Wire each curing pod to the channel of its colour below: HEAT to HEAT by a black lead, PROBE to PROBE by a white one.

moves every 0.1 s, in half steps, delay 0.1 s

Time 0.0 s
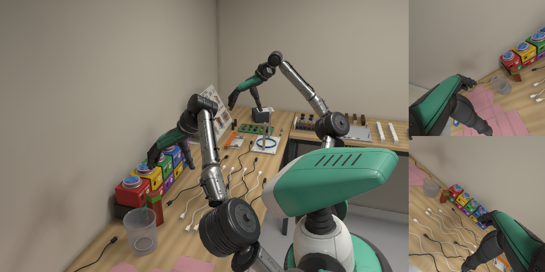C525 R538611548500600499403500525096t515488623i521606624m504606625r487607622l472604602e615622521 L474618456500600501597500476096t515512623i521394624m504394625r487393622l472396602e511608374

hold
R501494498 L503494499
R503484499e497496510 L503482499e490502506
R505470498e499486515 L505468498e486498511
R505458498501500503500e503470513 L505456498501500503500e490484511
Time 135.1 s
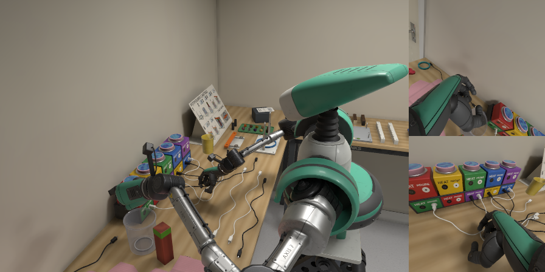C525 R494702534463586466449511585016t517525607i517568608m507544574r490540566l479539560e594648578 L440632449478546586593483533015t518474607i517432607m506457574r490460567l479461560e522628349

R524502418505464503500e495502497
R524500418507464504500
R524502418505464503500
R524510418505464503500
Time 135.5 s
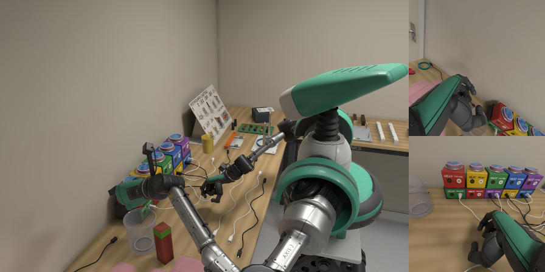C525 R500702515470587461428506569016t517525607i517568608m507544574r490540566l479539560e593649577 L440632449478546586593483533015t518474607i517432607m506457574r490460567l479461560e522628349

R522522421506464501500
R518540433506464501500
R516556447505466503500
R509560469504472502500e496514491
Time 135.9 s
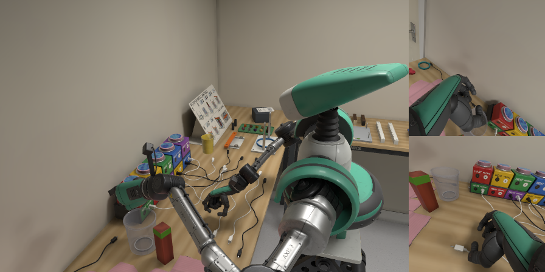C525 R505709500480589459412502547016t517525607i517568608m507544574r490540566l479539560e590654575 L440632449478546586593483533015t518474607i517432607m506457574r490460567l479461560e522628349

R503558486504482502500e496510494
R499542497
R501528498500498500500
R502514501
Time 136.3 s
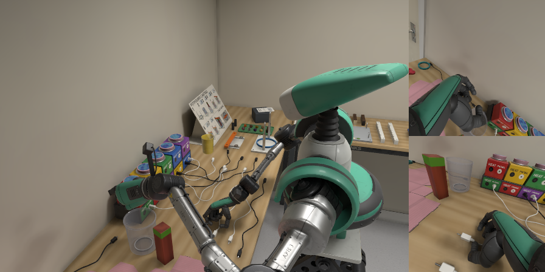C525 R506719497483589458407500537016t517525607i517568608m507544574r490540566l479539560e589657573 L440632449478546586593483533015t518474607i517432607m506457574r490460567l479461560e522628349

hold
hold
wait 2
R498506495t500505499i500495500
R497514492500502500500
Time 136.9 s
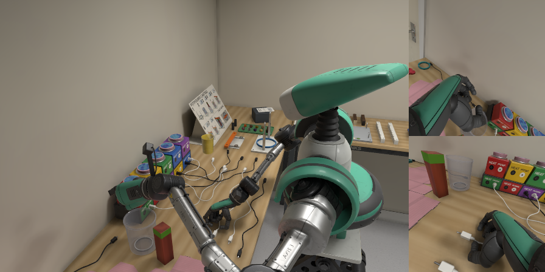C525 R506721497484589458407500537016t517525607i517568608m507544574r490540566l479539560e590658572 L440632449478546586593483533015t518474607i517432607m506457574r490460567l479461560e522628349

R497516492t500505500i500495500
R498514495500504500500i500498500
R501510498t500498500
R501508498t500502499i501495498m500500499r500501498l500501498
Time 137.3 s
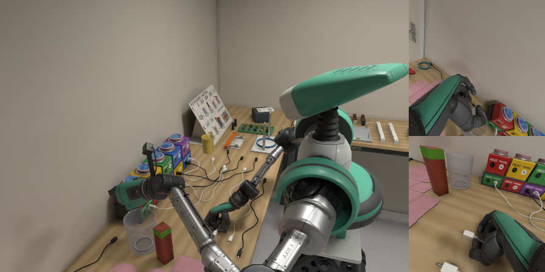C525 R506724495483589458408500539007t518531606i518563608m507543574r490540566l479539560e589660570 L440632449478546586593483533015t518474607i517432607m506457574r490460567l479461560e522628349

Rt500506497i502490495m500500497r500500497l501500497
Rt501508497l501500497
R499504502t499498502i499504502m500500502r500500502l500500502
Ri499504504
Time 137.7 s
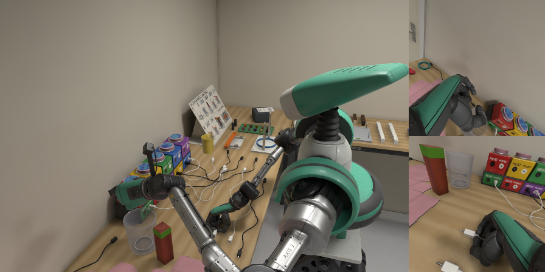C525 R506725495483589458408501539000t518536603i519555604m507543571r490540563l479539557e589661570 L440632449478546586593483533015t518474607i517432607m506457574r490460567l479461560e522628349

Rt500500502i500499502m500500501r500500501l500500501
Rt500506498i501492497m500500497r500500497l500500498
Rt501511496i502489495
Rt500511495i502490495m500500497r500500497l501500497
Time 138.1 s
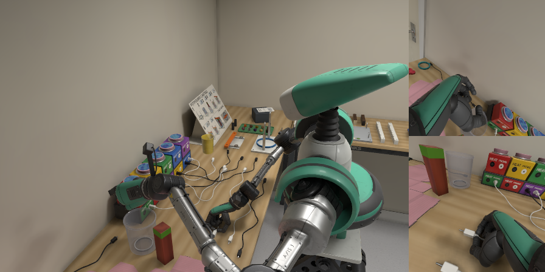C525 R506724495483589458408500539000t519537604i519554605m507543572r490540564l479539558e589661570 L440632449478546586593483533015t518474607i517432607m506457574r490460567l479461560e522628349

Rm500500497r500500497
Ri501491496m500500497l501501498
Rt500510496m500500497r500500497l500501498
Ri500490495m500500497l500500498
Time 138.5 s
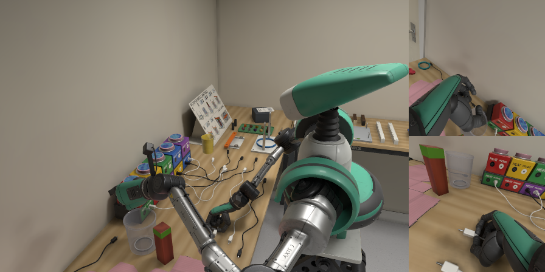C525 R506724495483589458408500539000t518538604i523553606m507543568r490540561l479540555e589661570 L440632449478546586593483533015t518474607i517432607m506457574r490460567l479461560e522628349

Rt501511495i497492496m500500497r500501497l500500498
hold
Ri501490494m500501497r500501498l500501498
R500500500
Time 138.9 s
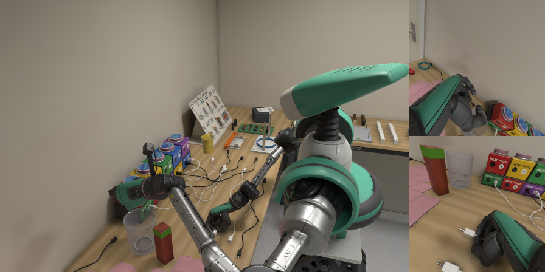C525 R506724495483589458408500539000t518538605i519553607m507544565r490541558l479540553e589661570 L440632449478546586593483533015t518474607i517432607m506457574r490460567l479461560e522628349

hold
Rt501512494i502489494m500501499r499501499l500501499
hold
R500500500
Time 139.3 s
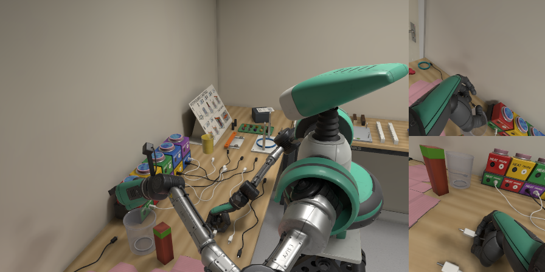C525 R506724495483589458408501539000t517538605i519553607m507545563r490541557l478541551e589661570 L440632449478546586593483533015t518474607i517432607m506457574r490460567l479461560e522628349

Rr500502499
R500500500
hold
hold
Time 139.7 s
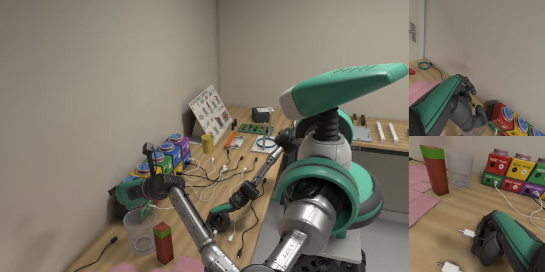C525 R506724495483589458408501539000t517538605i520553607m507545562r490543556l478542551e589661570 L440632449478546586593483533015t518474607i517432607m506457574r490460567l479461560e522628349

Rt502510495i501491495m500499501r500499501l500500501
Rt501503498i500499498m500499505r500497503
Rt500495502i498507500m499499507r500497505l501498505
Rt500493501i498510501m500498508r500498509l501498507
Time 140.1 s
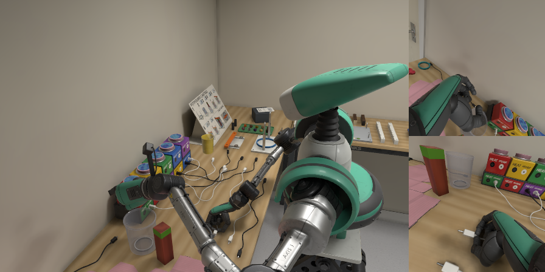C525 R506724495483589458408501539000t517538605i520554607m507544565r490541558l478541552e589661570 L440632449478546586593483533015t518474607i517432607m506457574r490460567l479461560e522628349

Rt500492501i498509501m500499507
Rt500492501i499505501m500500505r500501504l500499504
Rr500500502l500500502
Rt500495501i500501500r500500501
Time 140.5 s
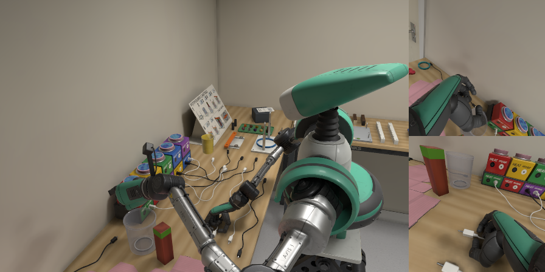C525 R506724495483589458408501539008t518531606i518563608m506543574r490540565l479539559e589661570 L440632449478546586593483533015t518474607i517432607m506457574r490460567l479461560e522628349

R502496501t499491501i499506500
R501490503t499491501i499507500
R501484507499498502500t499494500i500504500
R503484511t500501500
